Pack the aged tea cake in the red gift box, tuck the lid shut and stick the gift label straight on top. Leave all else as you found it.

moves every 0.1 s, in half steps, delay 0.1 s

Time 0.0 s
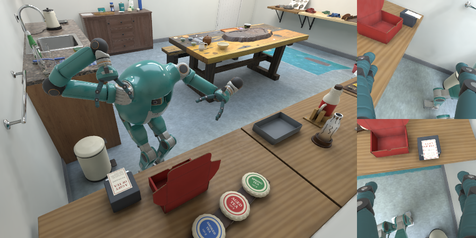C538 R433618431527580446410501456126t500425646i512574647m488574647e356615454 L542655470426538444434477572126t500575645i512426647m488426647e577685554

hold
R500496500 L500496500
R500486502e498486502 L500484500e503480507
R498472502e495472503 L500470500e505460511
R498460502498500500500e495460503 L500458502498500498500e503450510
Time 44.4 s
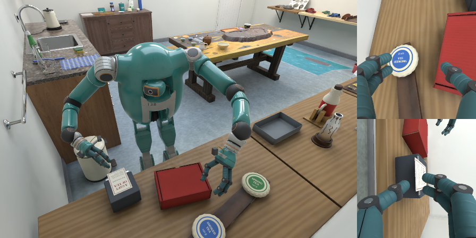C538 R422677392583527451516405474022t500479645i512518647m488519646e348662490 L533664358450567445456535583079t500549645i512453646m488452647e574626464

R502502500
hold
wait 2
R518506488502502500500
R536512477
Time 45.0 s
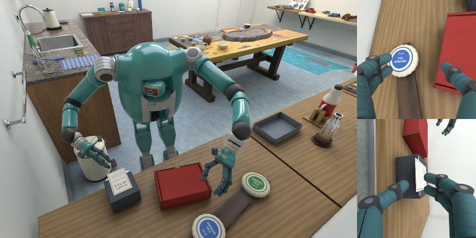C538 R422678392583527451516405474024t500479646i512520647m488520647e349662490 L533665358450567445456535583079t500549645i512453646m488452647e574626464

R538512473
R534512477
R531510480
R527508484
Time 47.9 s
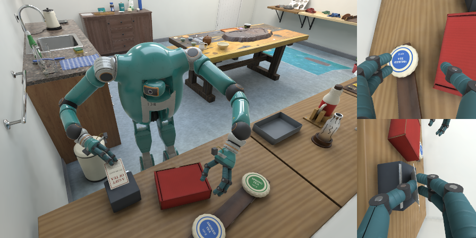C538 R433667388581527449515405473000t500494645i512506646m488508646e346659480 L532664358450567445456535583079t500549645i512453646m488452647e574626464

R601486500500510500500e580576461
R609500498500512498500e612594468
R609500498500512500500e625588472
R607502499500512500500
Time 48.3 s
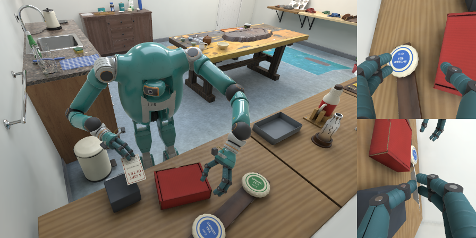C538 R454661388578527443513405472000t500494645i512506646m488508646e360672470 L532664358450567445456535583079t500549645i512453646m488452647e574626464

R607502497500510500500
R609502498500510502500
R609504500500512502500
R607502499500512500500
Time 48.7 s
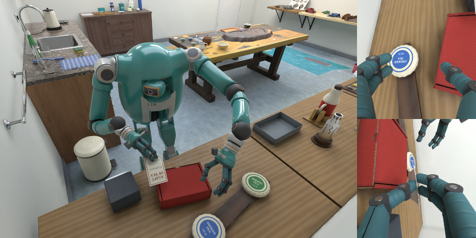C538 R478662387573527437510405471000t500494645i512506646m488508646e389685466 L532664358450567445456535583079t500549645i512453646m488452647e574626464

R601502498500510500500
R583502500498508500500
R561502501498506500500
R532500501
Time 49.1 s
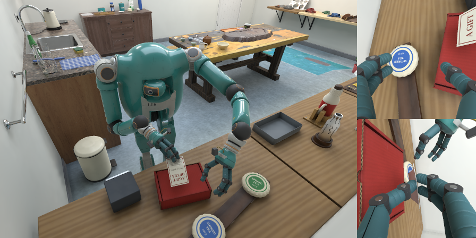C538 R500663387567527431508405470000t500494645i512506646m488508646e414688468 L533665358450567445456535583079t500549645i512453646m488452647e574626464

hold
hold
hold
hold
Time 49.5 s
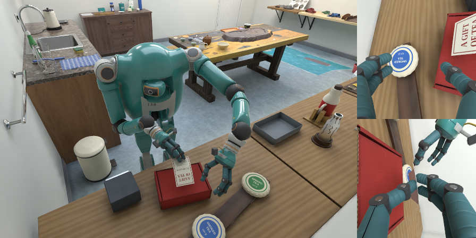C538 R504662387567527430507405470000t500494645i512506646m488508646e419687468 L532664358450567445456535583079t500549645i512453646m488452647e574626464

hold
hold
R498500500
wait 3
R500514498
R500528498 L496502499
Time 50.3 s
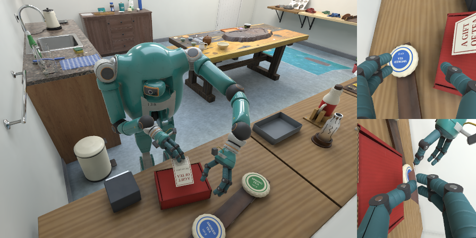C538 R504663387567527430508405470000t500494645i512506646m488508646e418687468 L533665358450567445456535583079t500549645i512453646m488452647e574626464

R500534500 L476508497
R502532502502500500500 L454514493
R499530504504500501500 L443516492
R499530506508500503500 L442518494
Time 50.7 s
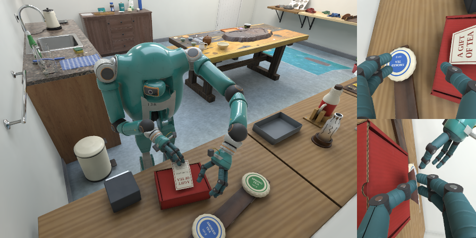C538 R504669386567527431508405470000t500494645i512506646m488508646e416688471 L527666357449567445456535583079t500549645i512453646m488452647e572627462

R499526506512500504500 L450522497
R499524506516500504500 L460528500
R500522502518500505500 L475532503
R500518500518500505500 L487530504
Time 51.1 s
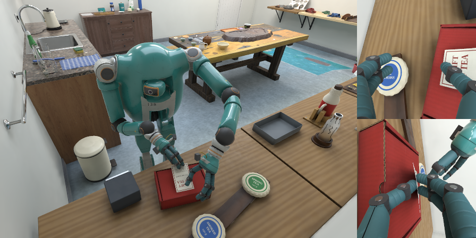C538 R503675388566535433510408462000t500494645i512506646m488508646e416688472 L516671357450567445456535583079t500549645i512453646m488452647e567629460

L495526505
R500502500504502501500 L499524506
R500500500
Rm500497499 L502512502
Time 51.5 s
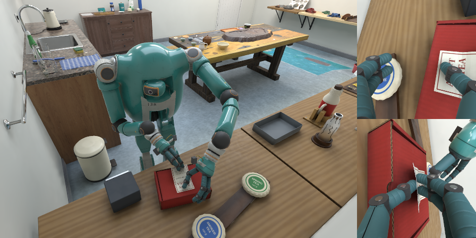C538 R503678388565541436511412455000t500494645i512506646m488507646e418688471 L514676358449567445456535583078t500548645i512453646m488452647e567632461

L502510500t500503500
hold
Lt500504501
Lt500505501
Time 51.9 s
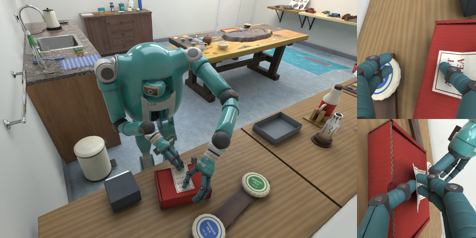C538 R503678388565541436511412454000t500494645i512506646m488508646e418688471 L514676358449567446456534583077t500546645i512453646m488452647e567633461

hold
Lt500506500
R500498498 Lt500506500
Lt500507500
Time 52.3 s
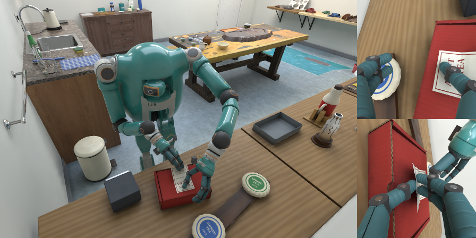C538 R503678388565541436511412454000t500494645i512506646m488508646e418688471 L514676358449567446456534583077t500547646i512453646m488452647e567633461

hold
Lt500507500
R500498500t500503499i500496499m500498500 L500512500t500507500
R500496500t500499500i500499500m500499500 L500516500t500508500
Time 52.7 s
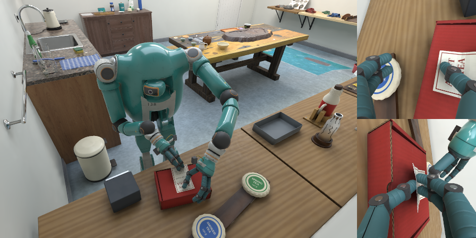C538 R503678388565541436511412454000t500493645i512506646m488508646e418688471 L515676358449566446456534583078t500547646i512453646m488452647e567633461

R500494500t500499500i500502500m500502500 L500520500
R499492504t500498500i500503500m500503500
R499494510t500497500i500505500m500505500 L500520502
R497498520t500493499i500508500m500507500 Lt500508499
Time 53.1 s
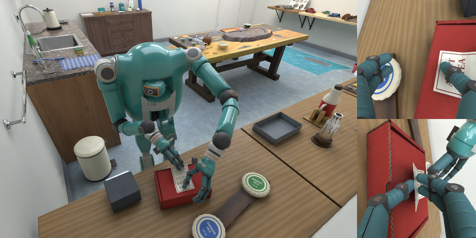C538 R503677388564541436511412454003t500489646i512508646m488510646e419688471 L515676358448566446456534583078t500548646i512453646m488452647e566633461

R495498532500498500500t500494498
R493498537t500495498
R492500543
R491502551 Lt500496502
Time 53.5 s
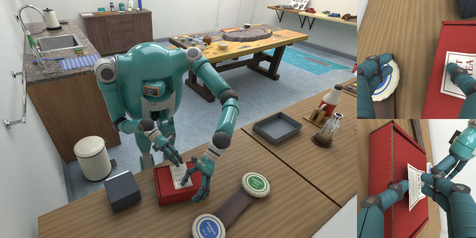C538 R501677393564541435512412455018t500480646i512515646m488515646e417688475 L514676359447567447456532584090t500560644i512453646m488452647e566632460

R490506555 L507522495t500491503
R490514557t500502498 Lt500487503
R488526543504500501500 Lt500487502
R488538527504500501500t500501500 Lt500486502
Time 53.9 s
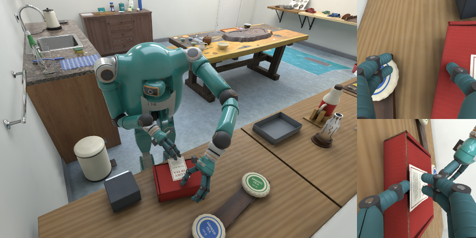C538 R499680405565542436512412454017t500482644i512516646m488516646e414689485 L514676359447567448456531584089t500558645i512453646m488452647e566632460

R491542517504500501500 Lt500486501
R492542513504500501500t500501501 Lt500487501
R495530509504500501500 Lt500493500
R497516506m500499500
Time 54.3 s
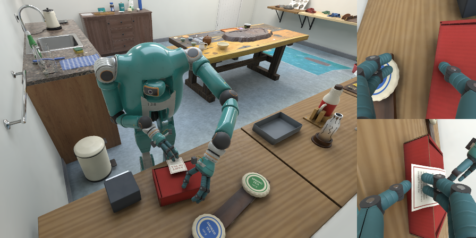C538 R497688409564544437512413452016t500483645i512516646m488517647e409689492 L514677358448567447456532584076t500546646i512453646m488452647e566633460

Rt500502499i500498499m500497499 Lt500497500
Rt500500501i500501500m500499500 Lt500499500
Ri500501500
Rt500499501m500501501 Lt500500501
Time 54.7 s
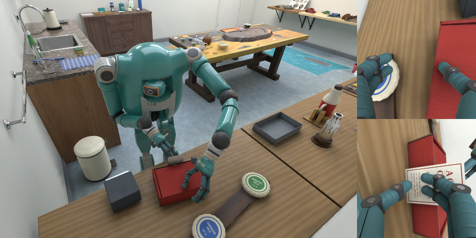C538 R497689410564544437512413452015t500483645i512515646m488515646e408689493 L514677358448567446456533584076t500545645i512453646m488452647e566633461

Rm500501500 Lt500501501
R501502496
R501504496 Lt500502501
hold
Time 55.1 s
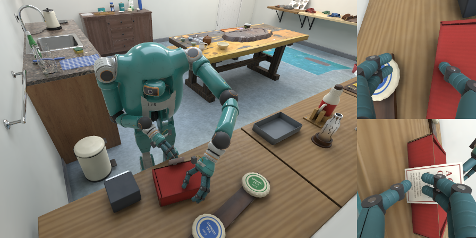C538 R497689409564544437512413452016t500483646i512516646m488516646e408689493 L514676358448566446456533583077t500546646i512453646m488452647e566633461

Lt500502500
Lt500503500
R500498498500496502500t500496499i500504500m500504500
R496488497499486508500 Lt500504500
R492478497498474516500t500497500
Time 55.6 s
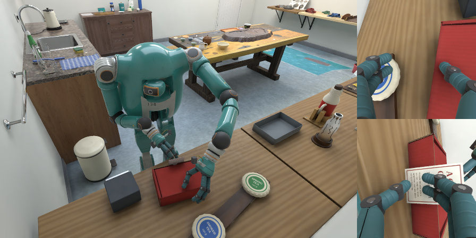C538 R497689409565545439515414452020t500481645i512518646m488518646e408689492 L514676358448566446456533583077t500547646i512453646m488452647e566633461

R490468497497464522500 Lt500504500
R490462497498456526500 Lt500504500
R488460496498454528500 Lt500505500
R488458496498456528500
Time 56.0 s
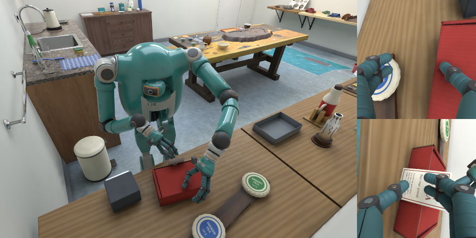C538 R495681410572555458541417462024t500479645i512520646m488520646e399688471 L514676358448566446456533583078t500548645i512453646m488452647e566633461

R493454493508464527500
R495450489522474527500
R500452484537492525500 Lt500505500
R503458480545510523500e565448412 Lt500506500
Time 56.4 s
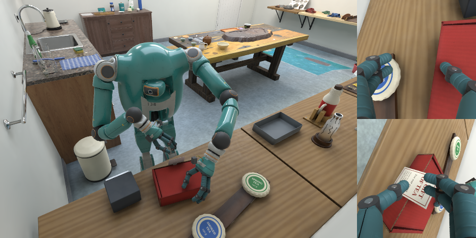C538 R493671409567572481565431467024t500479646i512520646m488520646e400678444 L514676358448566446456533583078t500548645i512453646m488452647e566633461

R505460480547518521500e549438414
R503460478545520523500e532426416 Lt500506501
R505466477543522524500e525422423
R509474477537526525500e524422433
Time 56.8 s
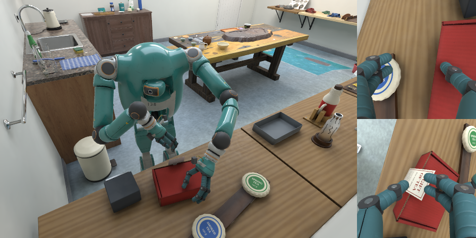C538 R493662405552585501568459439024t500479646i512520646m488520646e411665425 L514676358448566446456534583079t500548646i512453646m488452647e566633461

R514488476526532530500e524424443 Lt500506500
R516500474517534537500e527422449
R518508472511536538500e533422456
R518512474509536538500e539424465
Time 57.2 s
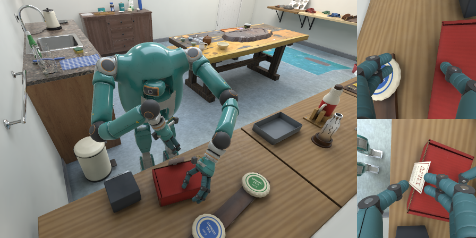C538 R496661400530595508558489419024t500479646i512520646m488520646e417648411 L514676358448566446456534583079t500549646i512453646m488452647e566633461

R518512474506536539500e546426472
R516510474505534537500e551428479
R515510478506528529500e544440488 Lt500507499
R510506483505522521500e535454495
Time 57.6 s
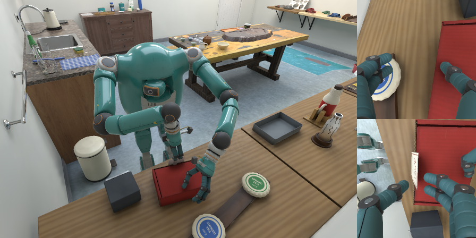C538 R499663395504600509535507407024t500479646i512520646m488520646e427631405 L514676358448566446456533583079t500548646i512453646m488452647e566633460

R505504491503512510500e518474499
Re506492499
hold
hold
R505512505500498500500t500503499i500499500m500499500e500498498 Lt500507500
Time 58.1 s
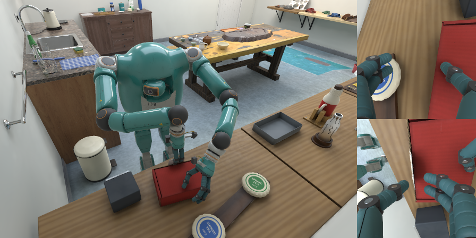C538 R500664394497599510528511404024t500479646i512520646m488520646e432625404 L514676358448566446455534583079t500549645i512453646m488452647e566633461

R510524514500496500500t500511496i500493498m500492498e498494498
R508528513500496500500t500503500i500499500m500498500e498496498
R505526509500496500500t500510497i500492498m500492498e498498500
R503524505t500496502i500501501m500501501e498500500
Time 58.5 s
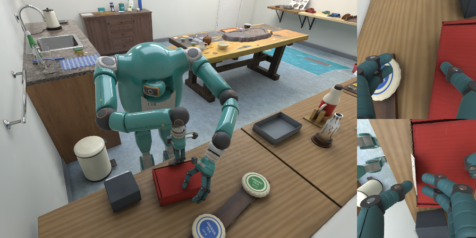C538 R501668396497599510530511405013t500486643i512516645m488516646e431624404 L514676358448566446455534583079t500549645i512453646m488452647e566633461

R502520500e496498497
R500514500
R500506498
hold
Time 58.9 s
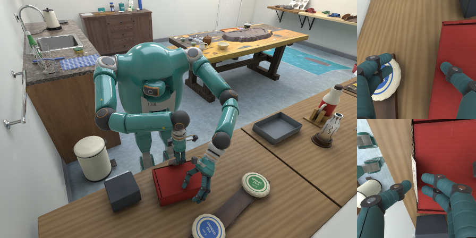C538 R502672397497599510531511405016t500483645i512517646m488516646e431624404 L514676358448566446455534583079t500549645i512453646m488452647e566633461

Lt500507501
Rt500504500i500497500m500496500
Rt500505500i500496500
Rt500505500i500496500m500495500 Lt500508500
Rt500505500i500496500m500495500
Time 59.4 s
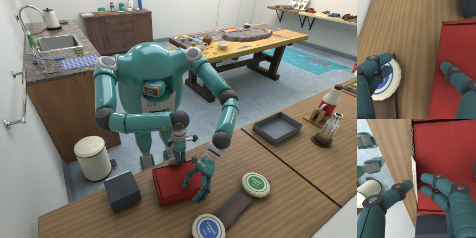C538 R502672397497599510531511405011t500486645i512514646m488513646e431624404 L514676358448566446456534583079t500549646i512453646m488452647e566633461

Rt500505500i500496500m500495500
Rt500505500i500496500m500495500
Rt500505500i500496500m500495500 Lt500508499
Rt500504500i500496500m500496500
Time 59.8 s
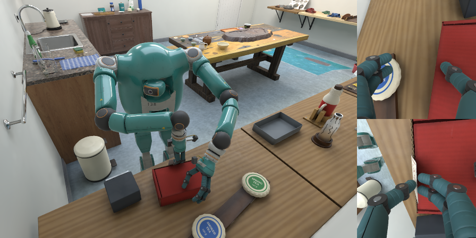C538 R502672397497599510531511405000t500492645i512510646m488508647e431624404 L514676358448566446456534583079t500549646i512453646m488452647e566633460

Rt500500499i500495500
Rt500503499i500499500m500498499
Rt500507497i500497498m500495498
Rt500510496i500496498m500493497
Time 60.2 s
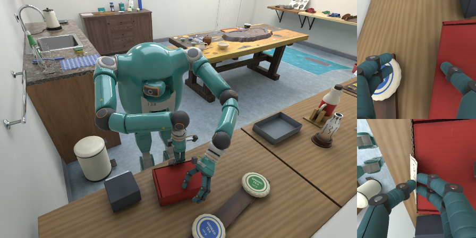C538 R502672397497599510531511405000t500492646i512508647m488506647e431624404 L514676358448566446455534583080t500549645i512453646m488452647e566633460

Ri500495497
Rt500509496i500494497m500493497
Lt500507500
hold
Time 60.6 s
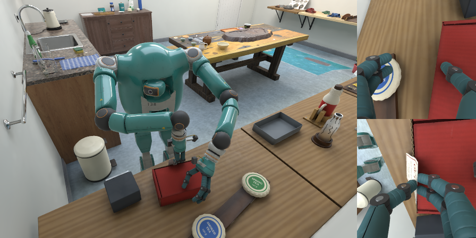C538 R502672397497599510531511405000t500494645i512508646m488506647e431624404 L514676358448566445455534583080t500549645i512453646m488452647e566633461

hold
R500490502
R497480504e495478495 L504516503
R497472504e493466491 L505498505
R497468504e495468493 L511476510499498496500t500506499
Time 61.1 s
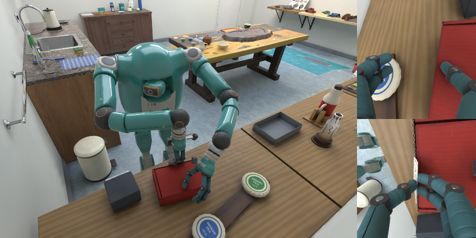C538 R501670397497599510531510405000t500494645i512508646m488506647e430622403 L514676358448566446456534583080t500549646i512453646m488452647e566633461

R497464504e497466493 L531460523498492498500
R498458502500502500500e497456493 L553456538498484500500t500497500
R498460502e499462496 L563472554500478500500t500495501
R498460498e498462498 L560478563500474500500t500495501
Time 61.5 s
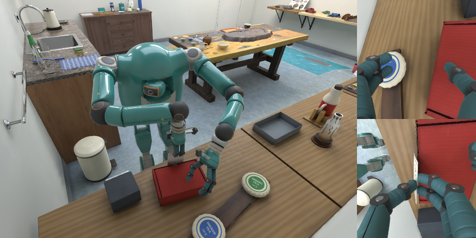C538 R501662398497599510530510405000t500494645i512508646m488506647e429613401 L521669363453567442451535580085t500554645i512453646m488452647e575629466

R502464488e502458498 L538488572500472500500t500497500
R503474480e506468499 L515500581500470500500
R504488472 L498506583502468500500
R506496471 L489504577500470502500
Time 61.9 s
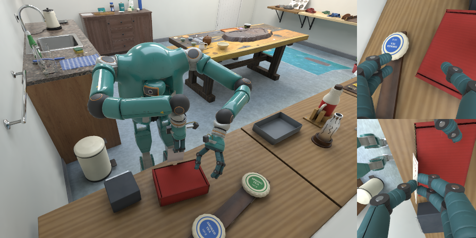C538 R501654396497599510530510405000t500494645i512508646m488506647e429605401 L530666378467567433435535567080t500549645i512452646m488452647e589626481

R506502475 L489504561500476502500
R505502479 L494504544500482502500
R504502486 L495502523500490500500
L497502508
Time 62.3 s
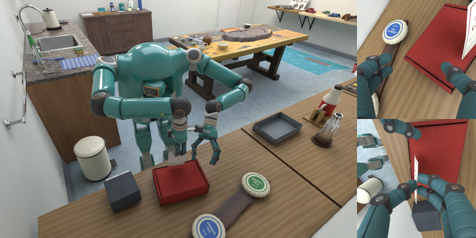C538 R502653390497599510530511405000t500494645i512508646m488506647e432604402 L529666392480567428423535554080t500549645i512452646m488452647e592630488

L498502500502500500500
hold
L500502500
hold
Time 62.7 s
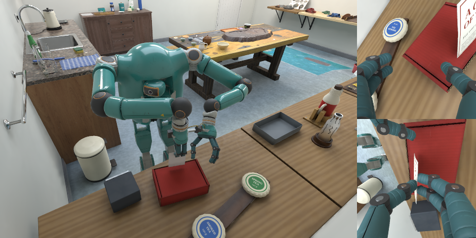C538 R502653389497599510530511405000t500494645i512508646m488506647e432604402 L529666393481567428423535553080t500549645i512452646m488452647e592631488

hold
R500502502
L500504500
hold
hold
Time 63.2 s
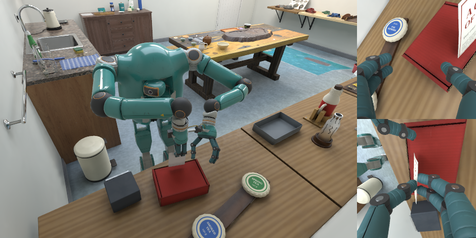C538 R502653390497599510530511405000t500494645i512508646m488506647e432605402 L529667393481567428423535553080t500549645i512452646m488452647e592631488

hold
R500508500500492500500
R502514500500484500500
R502516498500488500500
R503512496
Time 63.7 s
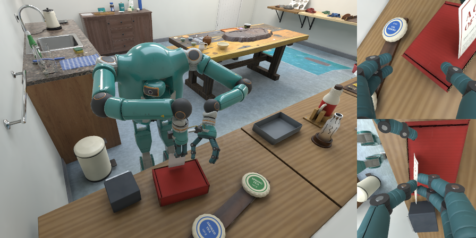C538 R502655390496599510536510407000t500494645i512508646m488506647e432605402 L529667393481567428423535553080t500549645i512452646m488452647e592631488

R501510490
R503510480m500492496
R506514473
R510516469
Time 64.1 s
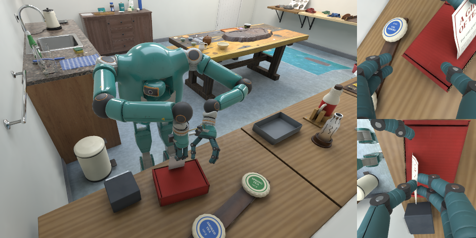C538 R503657387496599510537511408000t500494645i512508646m488506647e434606402 L529667393481567428423535553080t500549645i512452646m488452647e592631488

R511520467
R511524467
R509528469
R508532471
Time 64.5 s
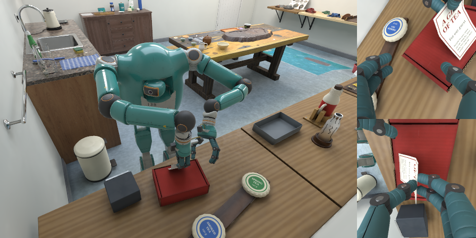C538 R505662380496599510537511408000t500494645i512508646m488506647e439608404 L529667393481567428423535553080t500549645i512452646m488452647e592631488

R507536477
R507536483
R504532484
R502528488
